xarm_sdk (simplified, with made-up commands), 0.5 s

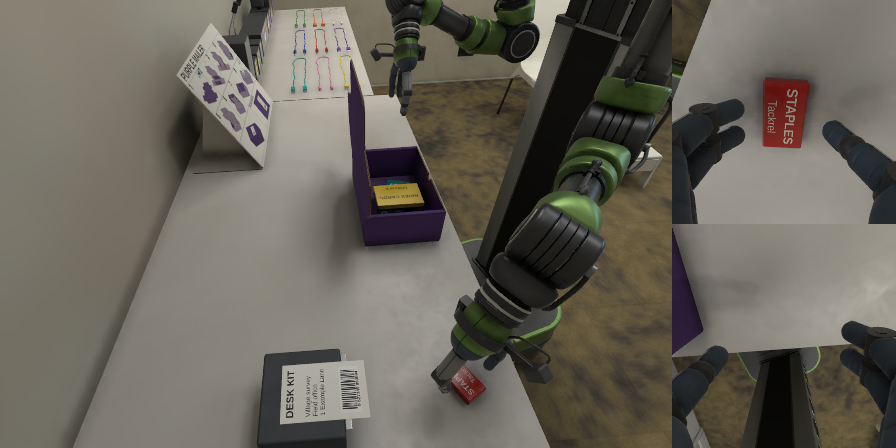R 322 -178 143, 4 -1 -100, -27 -96 0, 88, tips 0 -53 145, 12 52 147, -12 52 147. L 532 471 38, 0 0 -100, 98 21 0, 60, tips 0 39 145, 12 -38 146, -12 -38 146. Base. Camera 778 649 571, -22 -70 -68, -94 34 -3
right.set_servo_cartesian([322.0, -177.6, 142.6, -179.9, -2.5, -15.5])
right.set_gripper_position(591)
right.move_thumb(0.0, -52.9, 145.4)
right.move_index(11.5, 51.8, 146.8)
right.move_middle(-11.5, 52.0, 147.1)
left.set_servo_cartesian([532.4, 470.9, 38.4, 179.9, 0.1, 102.1])
left.set_gripper_position(407)
left.move_thumb(0.0, 39.2, 145.2)
left.move_index(11.5, -38.4, 146.3)
left.move_middle(-11.5, -38.1, 146.4)
base.move(0.0, 0.0, 0.0)

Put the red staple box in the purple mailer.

right.set_servo_cartesian([321.7, -177.5, 142.6, -179.9, -2.6, -15.6])
right.set_gripper_position(596)
right.move_thumb(0.0, -53.9, 145.4)
right.move_index(11.5, 52.6, 146.7)
right.move_middle(-11.5, 52.6, 147.0)
left.set_servo_cartesian([531.1, 468.4, 17.3, 180.2, -0.2, 103.7])
left.set_gripper_position(289)
left.move_thumb(0.0, 29.8, 145.2)
left.move_index(11.5, -29.3, 146.3)
left.move_middle(-11.5, -29.0, 146.4)
